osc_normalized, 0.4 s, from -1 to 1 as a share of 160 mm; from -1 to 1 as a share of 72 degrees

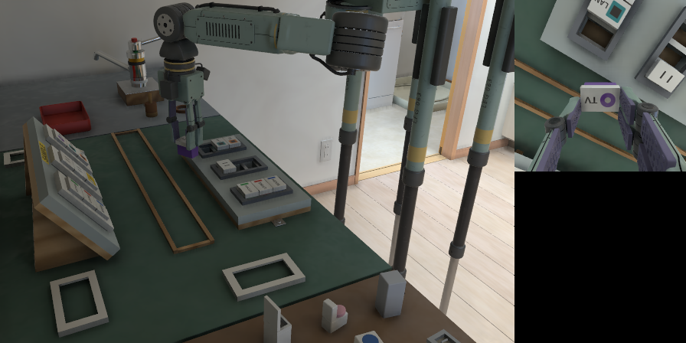R 657 6 101, 1 1 -100, -51 86 0, 43. Base. Camera 946 974 540, -38 -80 -47, -90 43 0

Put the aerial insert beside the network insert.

[-0.328, -0.249, 0.000, 0.000, 0.002, -0.362, 0.48, 0.000, 0.000, 0.000]
